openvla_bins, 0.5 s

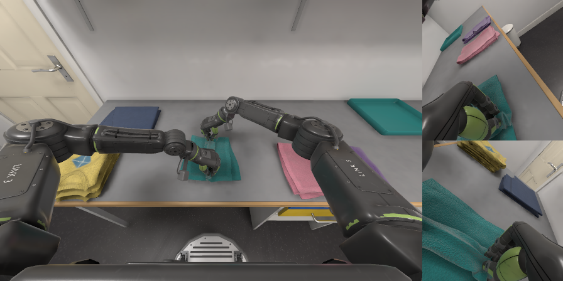R -11 -12 706, -1 66 75, -99 -12 9, 1, tips 16 32 124, 21 49 125, 3 49 126, -13 47 121, -28 49 109. L -3 133 578, 1 66 76, -99 12 -9, 0, tips 15 -38 124, 21 -51 126, 4 -51 127, -13 -48 122, -28 -49 110. Base. Head 0 49. Camera 1355, 0 -66 -75

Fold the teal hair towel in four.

128 131 131 128 128 128 1 128 128 128 128 128 128 128 128 128 128 128 128 128 128 128 128 131 131 128 128 128 0 128 128 128 128 128 128 128 128 128 128 128 128 128 128 128 128 128 128 128 128
